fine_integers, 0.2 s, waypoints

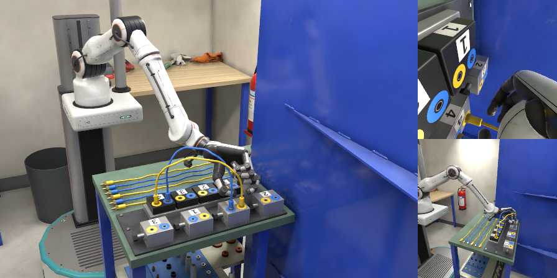R 877 284 98, 88 -14 -46, 16 99 0, 14, tips 24 42 155, 24 92 157, 9 61 104, -14 57 92, -30 55 83. Base. Camera 1835 -302 787, -82 40 -41, 43 90 2
87675,28428,9759,1649,20462,-941,1394,2428,4161,15464,2439,9232,15657,859,6138,10433,-1387,5675,9249,-3019,5525,8327,0,0,0

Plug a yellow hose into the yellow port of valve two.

85457,28885,10708,1641,20464,-944,1218,2458,4220,15492,2457,9079,15659,886,6155,10456,-1389,5675,9388,-2998,5526,8400,14,-11,4
